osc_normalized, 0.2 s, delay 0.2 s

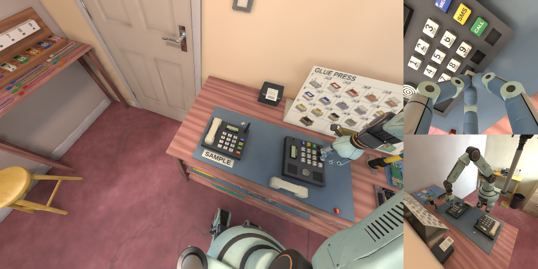R 460 -200 884, 0 0 -100, 14 -99 0, 6, tips 0 -9 147, 10 5 148, -11 6 148. Base. Camera 33 235 1508, 44 18 -88, 38 -92 0

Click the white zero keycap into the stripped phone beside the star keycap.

[0.000, 0.001, -0.003, 0.000, 0.000, -0.007, 1.00, 0.000, 0.000, 0.000, 0.000, 0.000, 0.000, 0.000, 0.000, 0.000, 0.000, 0.000, 0.000]
